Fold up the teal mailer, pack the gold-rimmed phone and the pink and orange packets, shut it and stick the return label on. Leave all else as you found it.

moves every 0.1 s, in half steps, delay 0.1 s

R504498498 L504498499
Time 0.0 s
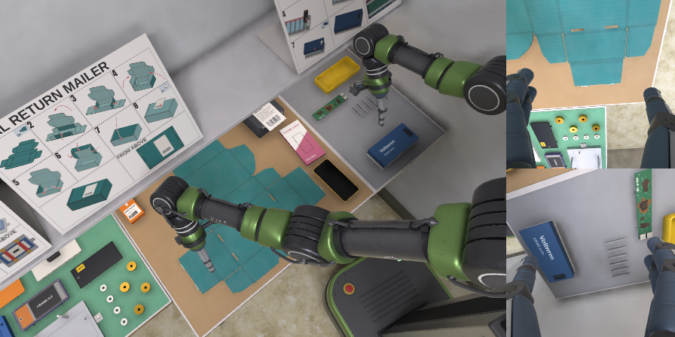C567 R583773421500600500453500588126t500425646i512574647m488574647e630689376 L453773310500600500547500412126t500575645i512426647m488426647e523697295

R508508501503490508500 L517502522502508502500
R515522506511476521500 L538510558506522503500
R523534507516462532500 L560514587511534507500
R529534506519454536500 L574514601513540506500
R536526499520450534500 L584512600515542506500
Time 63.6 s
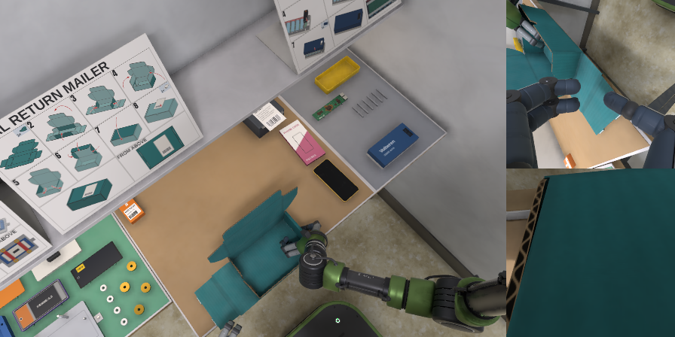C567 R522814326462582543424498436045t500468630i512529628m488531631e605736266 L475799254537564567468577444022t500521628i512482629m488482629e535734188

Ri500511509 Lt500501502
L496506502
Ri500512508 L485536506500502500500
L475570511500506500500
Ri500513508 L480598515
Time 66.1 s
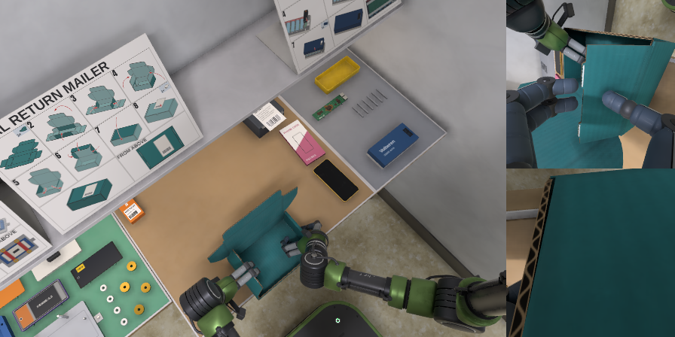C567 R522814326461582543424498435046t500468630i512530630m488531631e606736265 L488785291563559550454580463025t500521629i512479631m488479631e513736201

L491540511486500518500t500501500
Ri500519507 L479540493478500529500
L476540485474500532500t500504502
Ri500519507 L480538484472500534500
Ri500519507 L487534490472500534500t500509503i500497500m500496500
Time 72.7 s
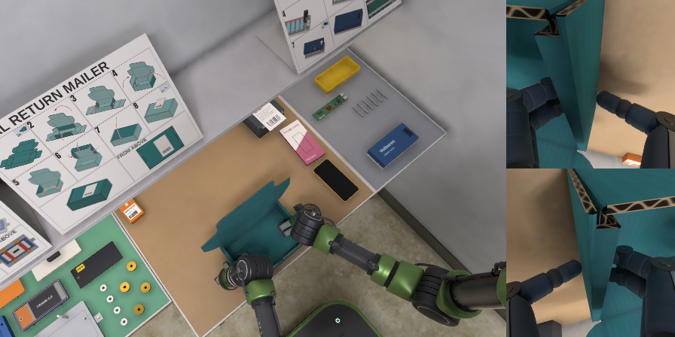C567 R518811336461591514428480434012t500482628i512511630m488512629e597736270 L474811302495591541419520445015t500515628i512482629m488484631e512736208

R500442500493500493500t500483511i500522508m500522508 L500442498491500493500t500521509i500483509m500481508
R502434498491500491500t500487508m500515508 L502434498491500493500i500488507m500486507
R502432498491500491500t500494503i500508506m500509506 L502432498491500493500i500494503
R502432498491500493500t500498500 L502432500491500493500
R500450500493500495500 L500450500493500493500
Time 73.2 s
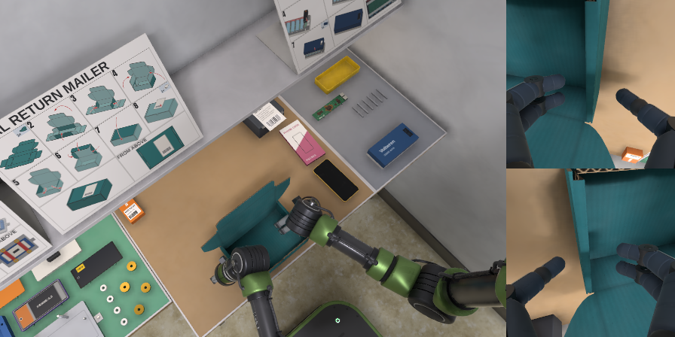C567 R518800335467594509427480435058t500462638i512537637m488536637e595736271 L474800302499594535419520444057t500538637i512464638m488463638e511736209

R500472498
L502492498498500498500
L502498498
hold
hold
hold
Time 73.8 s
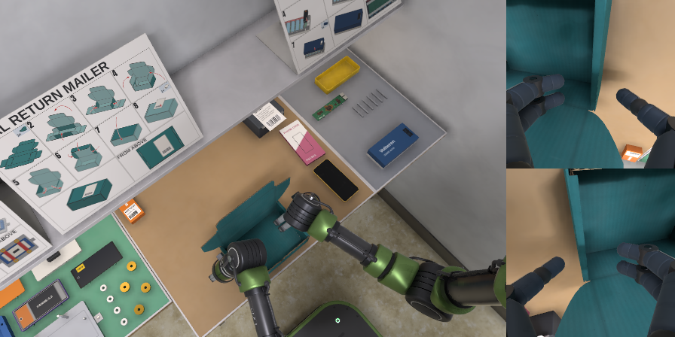C567 R518794335469595506426480436059t500461637i512538638m488537638e594736272 L475794302502595531420520443059t500539637i512463638m488462638e511736211

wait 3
Lt500501501i500499501m500499501
Lt500508505i500492505m500492505
Lt500521509i500479509m500480509
Lt500527508i500473508m500473508
Lt500526503i500477503m500477503
Li500486500m500486500
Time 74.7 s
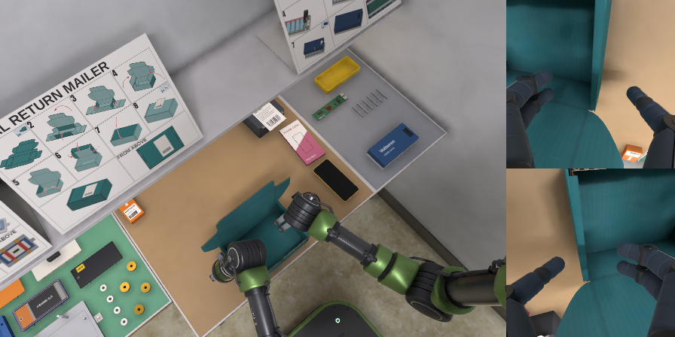C567 R518794335469595506426480436059t500461637i512538638m488537638e594736272 L475794302502595531420520443088t500553645i512447646m488448646e511736211

Lt500508499i500492499m500492499
Lm500495499
Li500498500
Rt500499501i500501501m500501501
Rt500492505i500508505m500508505
Rt500479509i500520509m500520509
Rt500474508i500527508m500527508
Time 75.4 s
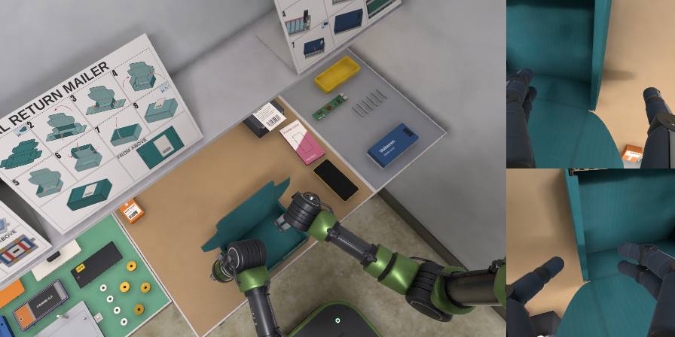C567 R518794335469595506426480436064t500459639i512540640m488540640e594736272 L475794302502595531420520443126t500575646i512426647m488426646e511736211

Rt500474503i500523504m500523504
Ri500514500
Rt500491499i500508499m500508499
Rm500505499
hold
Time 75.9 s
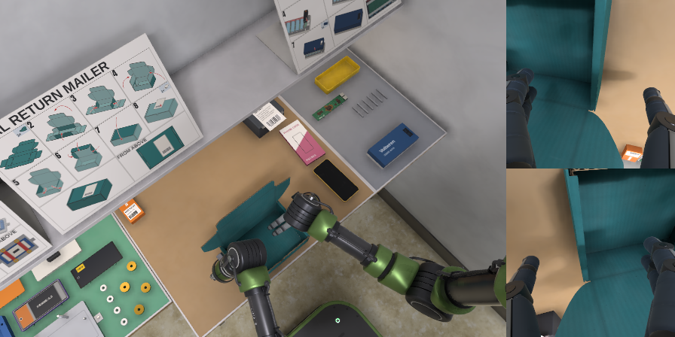C567 R518794335469595506426480436126t500425646i512572647m488572647e594736272 L475794302502595531420520443126t500575646i512426647m488426646e511736211

R515496508498500498500t500507500i500493500m500493500 L489496489504500501500t500494500i500507500m500507500
R547488532495500493500t500512500i500488500m500488500 L458490471511500507500t500488500i500512500m500512500
R580482554494500489500i500489500m500489500 L429486451520498514500t500489500i500511500m500512500
R602486570494500485500t500510499i500490499m500490499 L409488439525498519500t500490499i500510499m500511499
R610494572495500480500t500511499i500490499m500490499 L405498436527498523500t500489500i500510500m500511500
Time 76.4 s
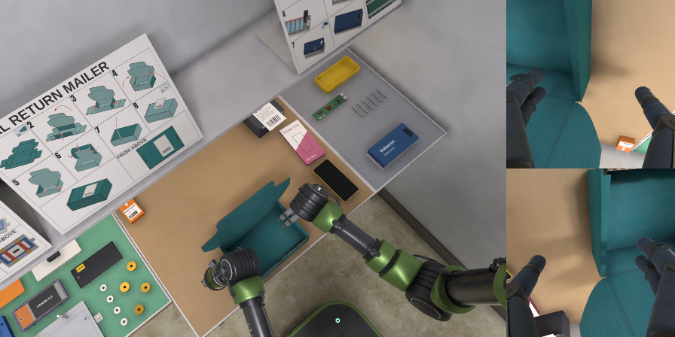C567 R526792341473596503426481436108t500436646i512561647m488561647e594736272 L467793297498592538419521444107t500563646i512438647m488439647e512736206

R610506574497498478500t500502500i500499500m500499500 L403512440527498525500t500489500i500511500m500512500
R608514575497498476500t500513501i500490501m500490501 L401526452528494529500t500488500i500511500m500513500
R608522573499500476500t500503500i500498500m500497500 L400534473526492531500t500489500i500511500m500505500
R608526573499500476500t500515500i500488500m500487500 L401534499526488531500t500496500i500504500m500505500
R608526573501500476500t500498499i500501499m500501499 L407522532526484529500t500496500i500504500m500504500
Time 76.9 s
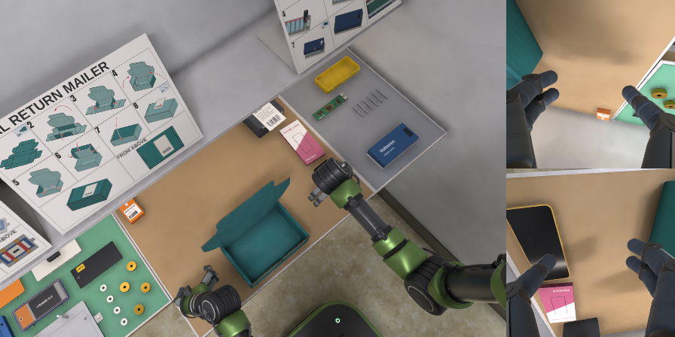C567 R550795357488599500424491436085t500449646i512551647m488551647e594736276 L445796288480581555418516446075t500546646i512454647m488454646e517736195

R595522564501500478500m500503500 L417508561526482527500
R562514542 L424496580525480525500t500499500i500501500m500502500
R529506518501500492500 L438492579521482521500t500497500i500502500m500502500
L460492552514488514500t500499500i500501500m500501500
Lm500500501
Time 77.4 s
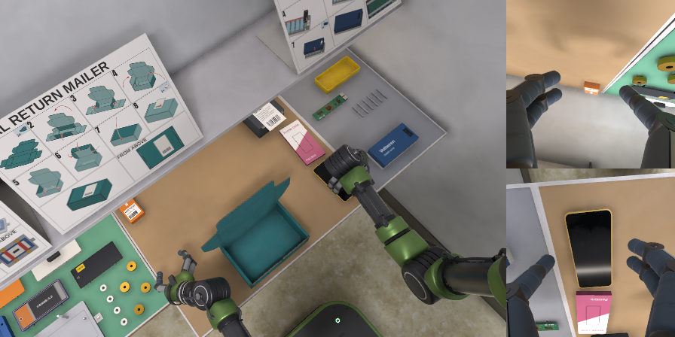C567 R565798367499600500423499436088t500447645i512552646m488552647e593735281 L429798300460567563422512438070t500544646i512456647m488457646e510736205

Lm500499500
hold
hold
R488536514
R475572525
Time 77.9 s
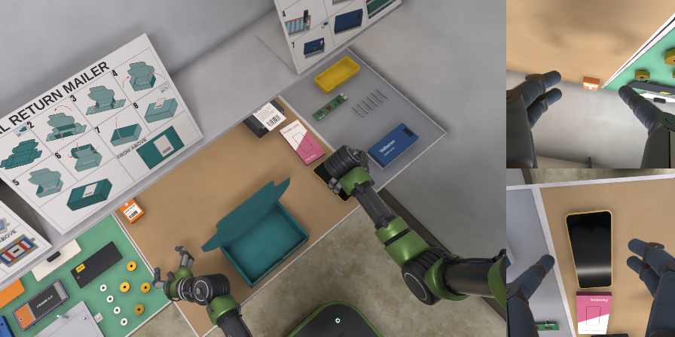C567 R565798367500600500423500436088t500447645i512552646m488552647e593735281 L426797302457564564423511437069t500543646i512457647m488457647e509736208

R477586525
R486570514
R496540502
R500516498
hold
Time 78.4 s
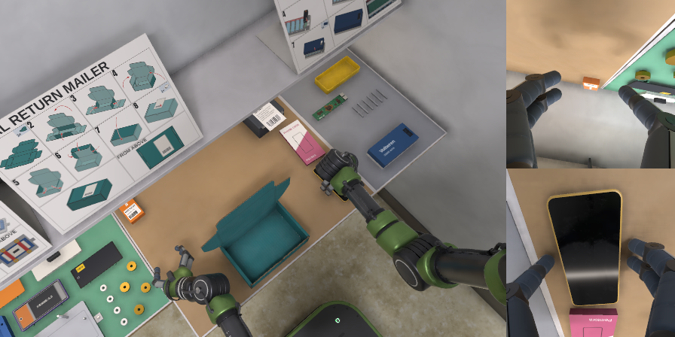C567 R561813371500600500423500436088t500447645i512552646m488552647e589733288 L426797303457564564423511437069t500543646i512457647m488457647e509736208

Rt500505500i500495500m500496500
R502502498t500506500i500494500m500495500
Rt500506500i500494500
Rt500506500i500494500m500495500
Rt500506500i500494500
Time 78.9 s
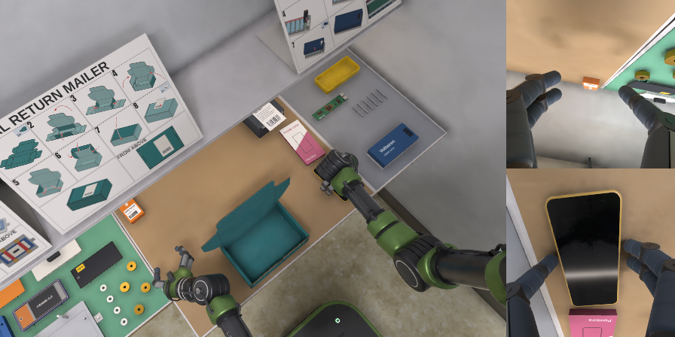C567 R561813371499600500423499436080t500451645i512546646m488551646e589733288 L426797303457564564423511437069t500543646i512457647m488457647e508736208

Rt500506500m500494500 L502498500
Rt500501500i500494500m500494500
hold
Rm500494500
Ri500500501
Rm500494500
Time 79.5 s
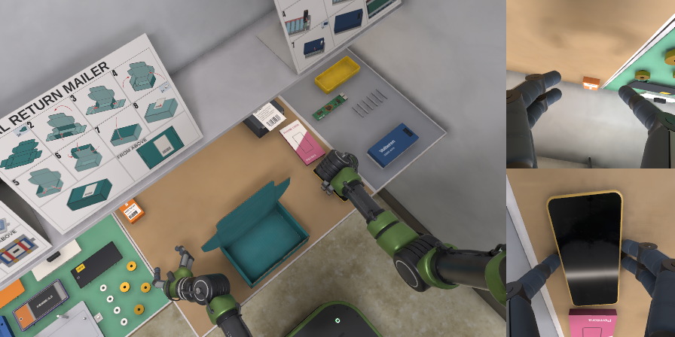C567 R561813371499600500423499436073t500454645i512544646m488545646e589733288 L426797303457564564423511437069t500543646i512457647m488457647e508736208

Rm500495500
Rt500504500i500497500m500498500
Rt500508500i500493500m500496500
Rt500513500i500490500m500492500
Rt500512499i500489499
Rt500512499i500489499m500490499
R502504498
Rm500489499
hold
R505504495
R519504477
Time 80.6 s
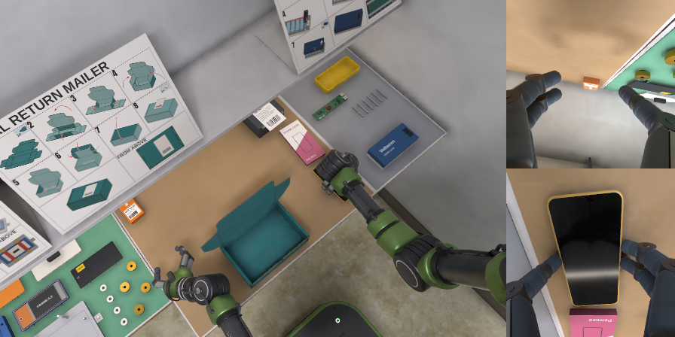C567 R561813371500600500423500436069t500457645i512543646m488543646e589733288 L426797303457564564423511437069t500543646i512457647m488457647e508736208

R537504455
R552504435
R557504428
R554504431
R548506437500502498500
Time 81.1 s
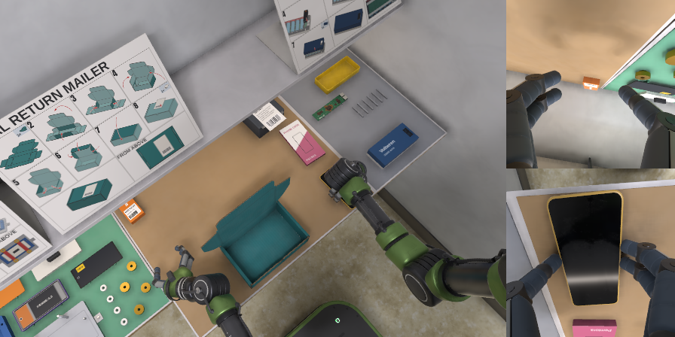C567 R568813363499600500423500436069t500457645i512542646m488542646e595736278 L426797303457564564423511437069t500543646i512457647m488457647e509736208

R541506446
R537506455500504498500
R526506468
R516504480
hold
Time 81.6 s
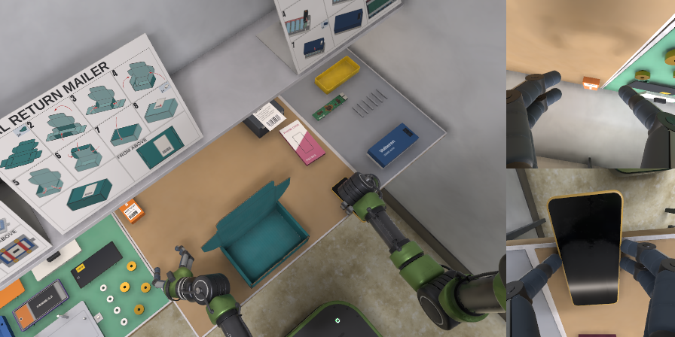C567 R575813353499600500422500437069t500457645i512542646m488542646e601736267 L426797303457564564423511437069t500543646i512457647m488457647e508736208

hold
hold
R502500500500500500500
hold
hold
hold
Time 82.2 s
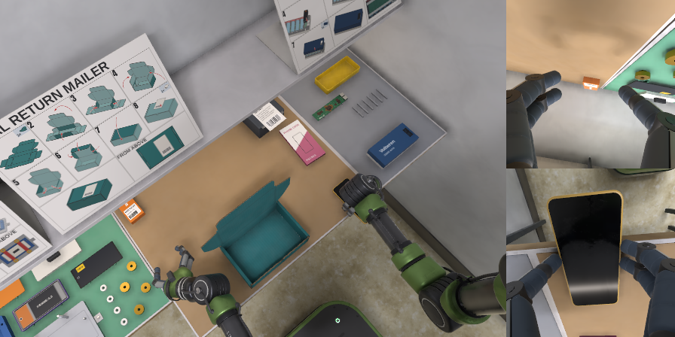C567 R576813352499600500422500438069t500457645i512542646m488542646e601736266 L426797303457564564423511437069t500543646i512457647m488457647e508736208

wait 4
Ri500491500m500491500
Rt500505500i500496500m500496500
Rt500499500i500501500m500501500
Rt500498500i500501500m500501500
Rt500497500i500503500m500503500
Rt500496500i500504500m500504500
Rt500495500i500504500m500505500
Rm500506500
hold
R500498498t500499500m500505501
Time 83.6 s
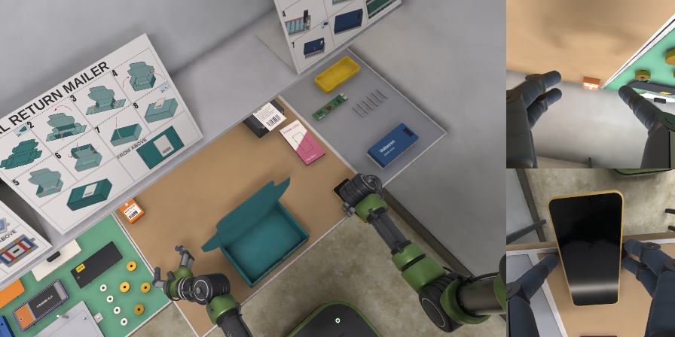C567 R576813352499600500422500438080t500450645i512548646m488547646e601736267 L426797303457564564423511437069t500543646i512457647m488457647e508736208

Rt500501500m500504501
R507500489496500497500
R517502476489500493500
R526504466482500488500
R530504464480498486500m500499500
